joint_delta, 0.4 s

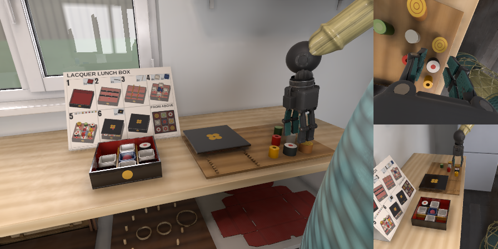R joints 149 26 27 124 -56 -53 138, 597 -182 82, 1 -12 -99, -99 -14 1, 50. Torso joints 526. Base. Camera 29 233 356, 93 -10 -36, -11 -99 -3

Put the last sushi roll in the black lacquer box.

R490490492504493519513500 B500500500
